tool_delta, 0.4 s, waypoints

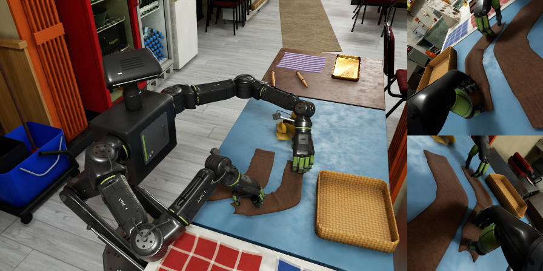R 124 845 801, 0 100 0, 97 0 26, 40, tips 15 20 124, 21 74 125, 4 75 125, -12 75 122, -28 77 109. L 334 845 980, 0 100 1, 13 -1 99, 35, tips 15 -21 124, 21 -71 126, 4 -71 125, -12 -73 122, -27 -75 109. Base. Camera 1661, -1 58 82, 100 3 0

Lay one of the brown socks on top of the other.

R500500504501500500501t500500500i500500500m500500500r500499500l500501500 L500501505502500500502t501500500i499497500m500498501r500500500l500500500 B500500500
